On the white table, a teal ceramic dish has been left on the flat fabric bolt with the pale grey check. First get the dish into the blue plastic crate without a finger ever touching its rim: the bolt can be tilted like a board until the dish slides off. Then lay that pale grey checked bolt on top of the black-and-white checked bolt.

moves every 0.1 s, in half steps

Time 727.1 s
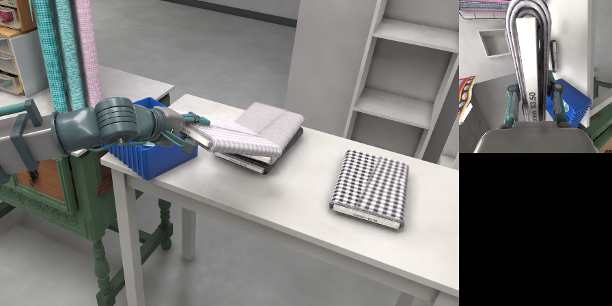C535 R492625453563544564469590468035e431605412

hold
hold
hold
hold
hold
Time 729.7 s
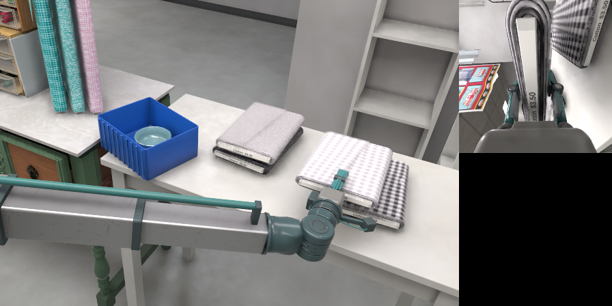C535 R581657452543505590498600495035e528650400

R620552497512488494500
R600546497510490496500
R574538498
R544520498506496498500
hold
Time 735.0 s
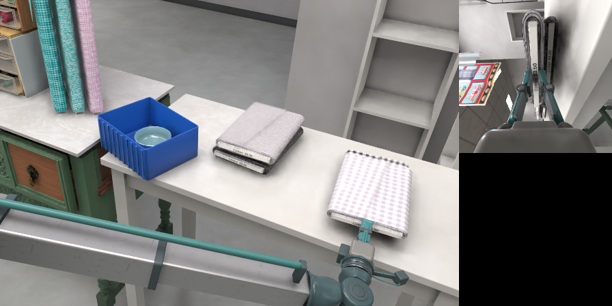C535 R596678437538500593500600500011e550673385

R518484544
R524488562
R528492572
R528498576
R524504564
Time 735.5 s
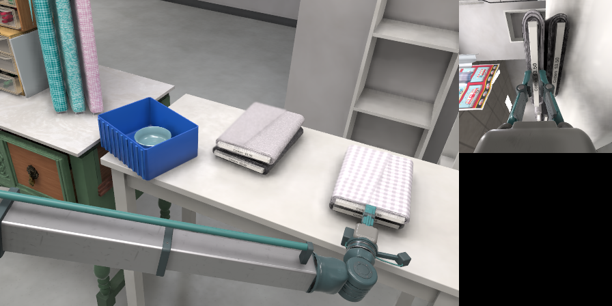C535 R601676449538501592500600499011e554671395

R518512550
R512512530
hold
hold
R500500504
R500500504500500500500
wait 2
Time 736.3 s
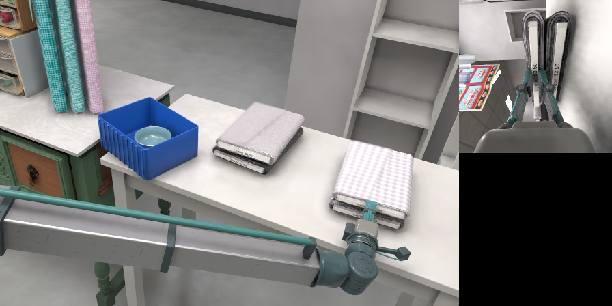C535 R603678454538499593500600501011e557674401

hold
R500500502498500500519
hold
hold
hold
hold
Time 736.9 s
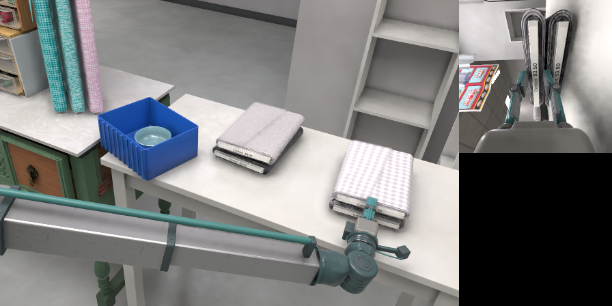C535 R603678455538500593500600500030e557673401

hold
R496500492
R490500476
R482494454
R474482434
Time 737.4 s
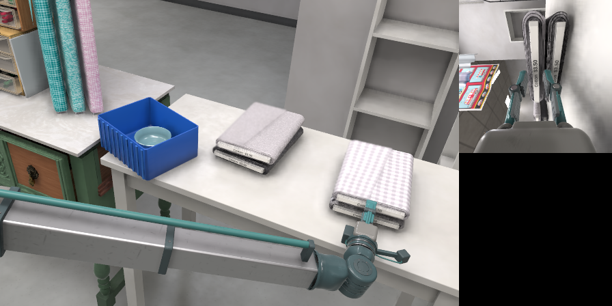C535 R601678450538500593500600500030e556673398

R470466424
R470448424
R474444434
R480452448
R486466466
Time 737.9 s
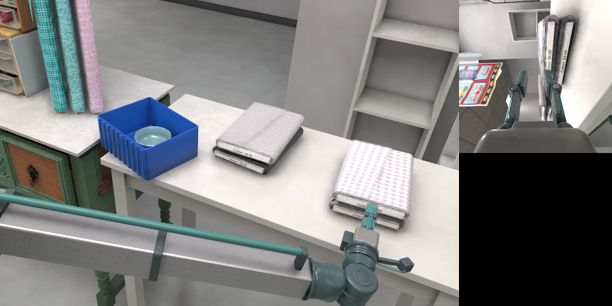C535 R596668437538500593500600500030e550665385

hold
hold
R500498498
hold
hold
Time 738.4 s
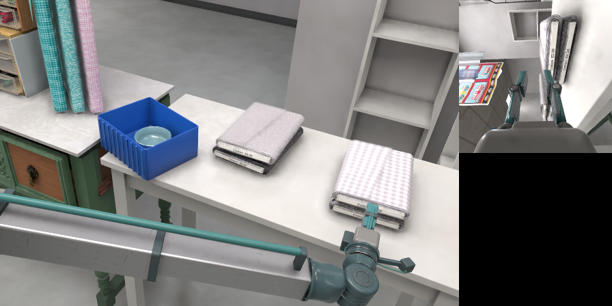C535 R595667435538500593500600500030e549663383

hold
hold
hold
hold
hold
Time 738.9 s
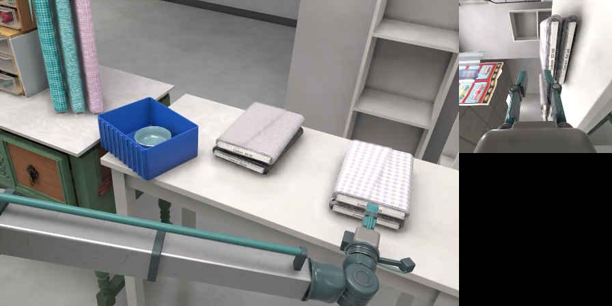C535 R595667435538500593500600500030e549663383

done
